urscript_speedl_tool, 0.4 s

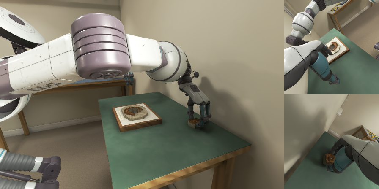R 238 302 560, 0 100 0, 33 0 -94, 45, tips 21 25 153, 29 92 154, 6 89 154. L -102 178 883, 0 100 -1, -27 1 96, 100, tips 21 2 154, 30 -118 155, 6 -118 155. Base. Camera 333, -1 30 95, 100 3 0

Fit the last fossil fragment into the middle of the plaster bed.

speedl(in_tool([-0.010, -0.009, -0.086, 0.00, 0.00, -0.07]), a=5) # right
rq_move(190) # right
set_thumb([0.000, 0.000, 0.000]) # right
set_index([0.000, 0.000, 0.000]) # right
set_middle([0.000, 0.000, 0.000]) # right
speedl(in_tool([0.000, 0.000, 0.000, 0.00, 0.00, 0.00]), a=5) # left
rq_move(40) # left
set_thumb([0.000, 0.000, 0.000]) # left
set_index([0.000, 0.000, 0.000]) # left
set_middle([0.000, 0.000, 0.000]) # left
set_base([0.000, 0.000, 0.000])
